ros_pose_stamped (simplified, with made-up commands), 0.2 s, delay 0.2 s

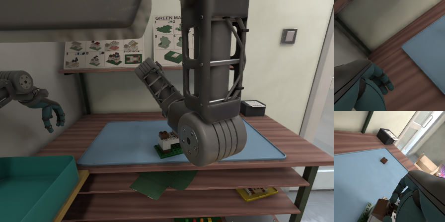R 387 -235 140, 0 -1 -100, 31 -95 0, 16, tips 17 25 107, 17 67 108, 7 45 63, -10 42 56. L 386 246 127, 0 0 -100, -100 5 0, 43, tips 15 -18 124, 24 -76 125, 7 -76 125, -10 -40 66. Base. Camera -257 -168 399, 94 -5 -34, -7 -100 -3
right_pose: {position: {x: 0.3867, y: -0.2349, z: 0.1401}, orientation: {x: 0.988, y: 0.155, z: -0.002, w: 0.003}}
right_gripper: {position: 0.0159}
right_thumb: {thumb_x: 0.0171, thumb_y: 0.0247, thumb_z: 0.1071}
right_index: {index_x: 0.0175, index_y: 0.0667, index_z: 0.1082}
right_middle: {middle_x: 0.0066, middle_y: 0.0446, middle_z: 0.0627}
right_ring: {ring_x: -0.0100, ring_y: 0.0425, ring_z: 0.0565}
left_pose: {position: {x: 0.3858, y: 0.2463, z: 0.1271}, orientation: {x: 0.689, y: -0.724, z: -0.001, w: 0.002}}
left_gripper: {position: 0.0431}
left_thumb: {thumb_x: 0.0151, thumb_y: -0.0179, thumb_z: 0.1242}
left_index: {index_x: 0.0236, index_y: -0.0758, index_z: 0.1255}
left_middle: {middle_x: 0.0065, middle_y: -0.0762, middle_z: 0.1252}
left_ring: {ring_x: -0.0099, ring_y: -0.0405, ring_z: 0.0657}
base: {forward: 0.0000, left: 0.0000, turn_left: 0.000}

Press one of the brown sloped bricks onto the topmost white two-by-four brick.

right_pose: {position: {x: 0.3868, y: -0.2395, z: 0.1340}, orientation: {x: 0.987, y: 0.164, z: 0.004, w: 0.002}}
right_gripper: {position: 0.0005}
right_thumb: {thumb_x: 0.0170, thumb_y: 0.0298, thumb_z: 0.1047}
right_index: {index_x: 0.0187, index_y: 0.0597, index_z: 0.1051}
right_middle: {middle_x: 0.0066, middle_y: 0.0446, middle_z: 0.0626}
right_ring: {ring_x: -0.0099, ring_y: 0.0420, ring_z: 0.0567}
left_gripper: {position: 0.0429}
left_thumb: {thumb_x: 0.0150, thumb_y: -0.0181, thumb_z: 0.1242}
left_index: {index_x: 0.0228, index_y: -0.0759, index_z: 0.1254}
left_ring: {ring_x: -0.0099, ring_y: -0.0404, ring_z: 0.0658}
base: {forward: -0.0001, left: 0.0000, turn_left: 0.000}
